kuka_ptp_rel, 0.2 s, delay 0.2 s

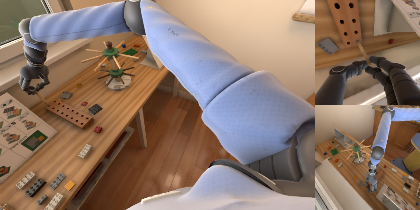R joints 96 0 -103 69 -46 10 47, 906 357 167, 17 53 -83, -51 77 39, 0, tips 0 -11 175, 15 14 178, -15 4 175. Torso joints 585. Base. Camera 129 -33 687, 59 -26 -76, -40 -91 0

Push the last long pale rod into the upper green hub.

PTP_REL {A1 0.21, A2 0.06, A3 0.16, A4 0.08, A5 -0.21, A6 0.11, A7 0.06}
